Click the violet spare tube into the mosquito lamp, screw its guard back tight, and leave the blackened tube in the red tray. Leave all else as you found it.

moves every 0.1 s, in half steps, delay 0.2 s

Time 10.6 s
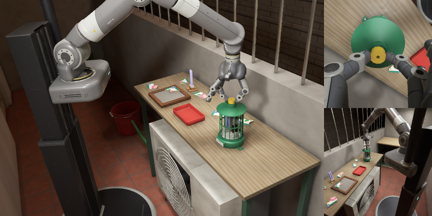C530 R562660545500600500410500544023t500476675i530595676m500522678r470595676e479539540

R502494501500506498500t500515494m500475489
R502496501500512498500t500505498m500491497
R502496501500528500500t500499500m500501500
R502498501500550500500t500498500m500502500
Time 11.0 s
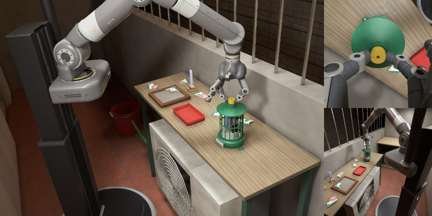C530 R562660545500600500411500545023t500475675i530595676m500522678r470595676e479539540

R500500500500576500500t500497500m500502500
R498500500500598500500t500495500m500502499
R498500500500608500500t500491500i500514492m500508499r500514492
R498500500500608500500t500491500i500517491m500507499r500517491
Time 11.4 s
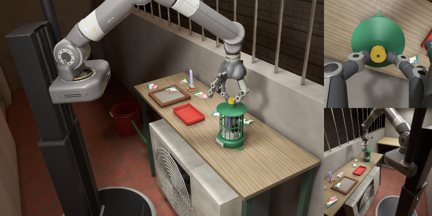C530 R563660545500600500440500580030t500473676i530595676m500526679r470595676e479538543

R500500498500608500500t500496500i500516490m500504500r500516490
R500500498500608500500i500515489r500515489e502502541
R500500500500608500500i500513490r500513490
R499500502500606500500
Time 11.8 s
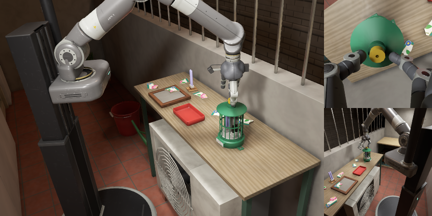C530 R563660545500600500520500598044t500465676i530612667m500532678r470612667e479538550

R498500500500606500500i500505496
R498500499500608500500r500501499
R500500500500608500500
R500500500498606500500
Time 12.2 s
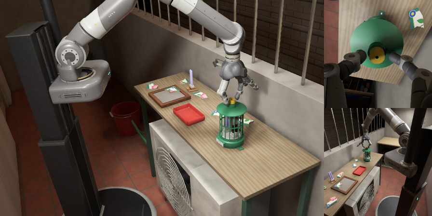C530 R562660545500600500586499551044t500465676i530624657m500532678r470624658e479539558

R500500500500606500500r500502498
R500500500500606500500e503514543
R500500498500606500500r500503497
R500502502500606500500
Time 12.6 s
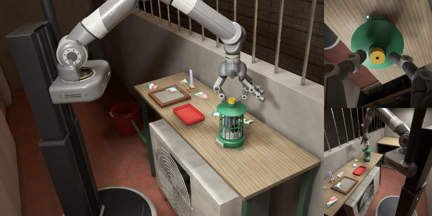C530 R563660545500600500595500470044t500465676i530625657m500532678r470622659e480541566

R500500500500608500500
R498500500500608500500
R498500499498606500500
R500502500498606500500
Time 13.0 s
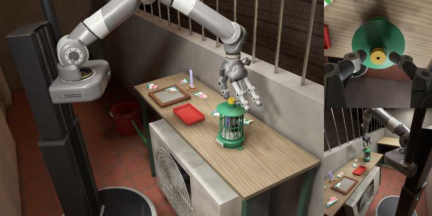C530 R563660545500600500542500409044t500465676i530625657m500532678r470622659e481545575

R502500500500606498500e503530543
R500500500500606498500t500504500m500496500r500502498
R498500500500608500500t500512500m500488500
R500500500500600500500t500512500m500488500
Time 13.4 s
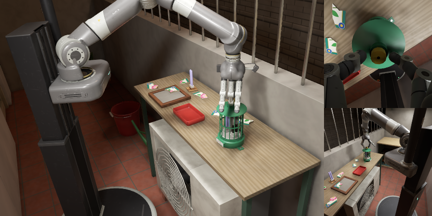C530 R563660545500600500461500408043t500465676i530625657m500532678r470622659e481550584

R500500500500556500500t500501500m500498500r500503497
R500500502500510500500t500502499i500499501m500493497r500502498
R500502500500476500500t500507497i500495504m500484494r500499501
R500500500500450500500t500513495i500491507m500478491r500495504
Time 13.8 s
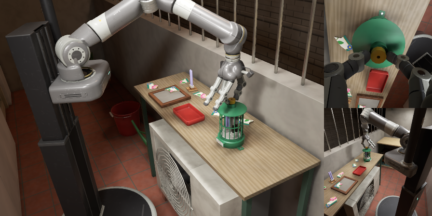C530 R562660545500600500418500443030t500473676i530624657m500526679r470621660e482556590

R500498500500422500500t500511496i500492506r500493506
R502498500500402500500t500513496i500492506m500478492r500492506
R502498501500394500500i500492505r500493505
R500498502500390500500i500492505r500496503e496474468
